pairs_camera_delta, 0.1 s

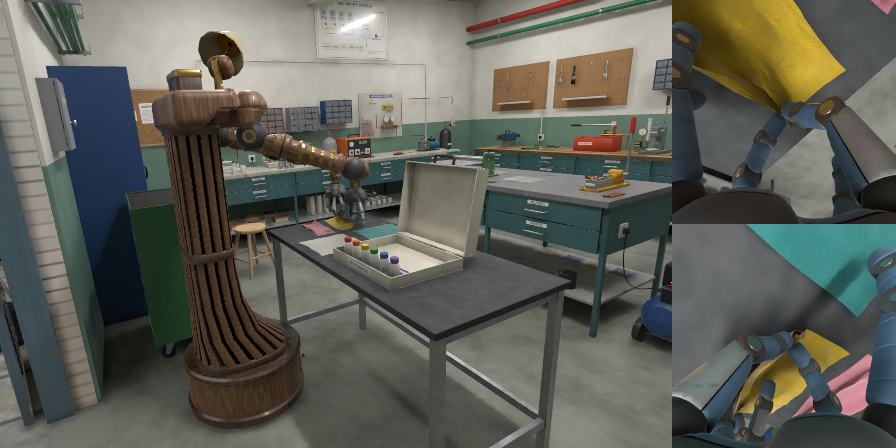R 115 -27 2209, 5 97 25, -96 11 -24, 0, tips 0 2 176, 116 0 177, 0 21 175, -116 0 176. L 7 -64 2378, 5 97 25, -93 14 -34, 0, tips 0 9 177, 116 0 177, 0 -10 177, -116 0 177. Base. Camera 590, -5 -97 -26

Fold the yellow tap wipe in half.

R: position x=+13 y=+2 z=+8 rotation rx=+0.2 ry=+0.1 rz=-0.3 thumb thumb_x=+0 thumb_y=+15 thumb_z=-11 index index_x=+0 index_y=+0 index_z=+0 middle middle_x=+0 middle_y=-21 middle_z=-12 ring ring_x=+0 ring_y=+0 ring_z=+0 | L: position x=+13 y=+3 z=+8 rotation rx=+0.2 ry=+0.0 rz=-0.3 thumb thumb_x=+0 thumb_y=-17 thumb_z=-11 index index_x=+0 index_y=+0 index_z=+0 middle middle_x=+0 middle_y=+25 middle_z=-17 ring ring_x=+0 ring_y=+0 ring_z=+0 | base forward=+0 left=+0 turn_left=+0.0
